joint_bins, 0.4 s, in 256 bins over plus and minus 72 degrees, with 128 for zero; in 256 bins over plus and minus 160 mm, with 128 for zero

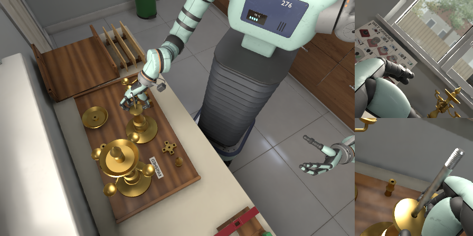R joints 28 18 -7 108 35 -116 109, 542 -254 177, 28 23 -93, 64 -77 0, 28, tips 13 13 91, 13 68 91, 5 38 53. L joints -2 74 -25 106 20 42 108, 415 292 250, 17 -98 9, -98 -18 -9, 81, tips 13 10 103, 18 -89 104, 3 -89 105. Torso joints 285. Camera 807 70 829, -43 -24 -87, -53 85 2

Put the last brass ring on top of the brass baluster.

126 129 126 126 125 134 127 40 128 128 128 128 128 128 128 128 128 128 128 128 128 128 128 128 255 128 128 128 128 128 128 128 128 128 128
